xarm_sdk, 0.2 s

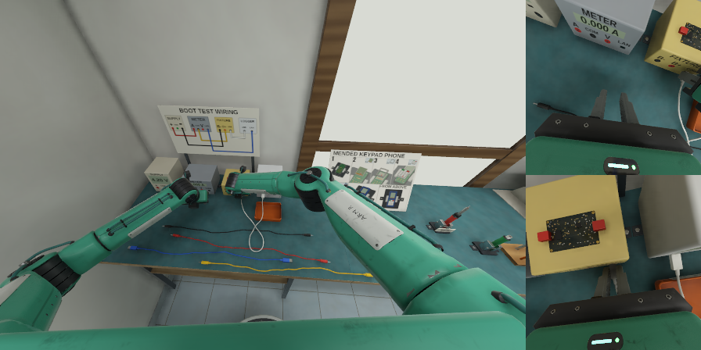R 733 90 45, 44 -4 -90, -10 -99 0, 12. L 643 273 101, 42 1 -91, 6 -100 1, 25. Base. Camera 138 0 775, 71 -3 -71, -3 -100 0
right.set_servo_cartesian([733.0, 89.7, 44.6, -179.8, -26.2, -6.0])
right.set_gripper_position(91)
left.set_servo_cartesian([643.1, 273.5, 101.3, 179.2, -25.0, 3.9])
left.set_gripper_position(192)
base.move(0.0, 0.0, 0.0)

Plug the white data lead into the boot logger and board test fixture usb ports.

right.set_servo_cartesian([733.9, 87.9, 44.2, -179.9, -26.1, -6.0])
right.set_gripper_position(207)
left.set_servo_cartesian([642.9, 273.4, 101.4, 179.2, -25.0, 3.9])
